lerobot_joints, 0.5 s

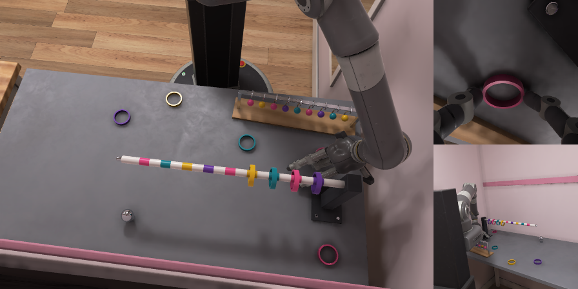R joints -15 70 11 67 -34 76 76, 601 214 825, -32 -13 -94, 36 -93 1, 51, tips 0 -42 176, 30 124 157, 0 33 179, -30 124 157. Torso joints 857. Base. Camera 881 -191 1784, -37 7 -92, 20 98 0
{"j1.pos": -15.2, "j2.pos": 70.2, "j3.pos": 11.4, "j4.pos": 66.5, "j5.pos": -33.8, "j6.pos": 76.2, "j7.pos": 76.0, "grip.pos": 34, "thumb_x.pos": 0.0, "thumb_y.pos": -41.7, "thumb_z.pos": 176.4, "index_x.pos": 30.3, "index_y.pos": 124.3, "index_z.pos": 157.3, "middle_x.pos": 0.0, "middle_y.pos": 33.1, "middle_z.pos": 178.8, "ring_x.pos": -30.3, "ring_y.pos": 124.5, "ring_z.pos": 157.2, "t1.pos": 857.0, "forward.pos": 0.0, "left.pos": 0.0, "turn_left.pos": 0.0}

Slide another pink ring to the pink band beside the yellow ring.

{"j1.pos": -13.2, "j2.pos": 61.1, "j3.pos": 11.1, "j4.pos": 81.0, "j5.pos": -35.0, "j6.pos": 66.1, "j7.pos": 74.6, "grip.pos": 23, "thumb_x.pos": 0.0, "thumb_y.pos": -36.7, "thumb_z.pos": 175.4, "index_x.pos": 30.3, "index_y.pos": 112.5, "index_z.pos": 166.5, "middle_x.pos": 0.0, "middle_y.pos": 27.1, "middle_z.pos": 176.8, "ring_x.pos": -30.3, "ring_y.pos": 111.5, "ring_z.pos": 167.3, "t1.pos": 856.9, "forward.pos": 0.0, "left.pos": 0.0, "turn_left.pos": 0.0}
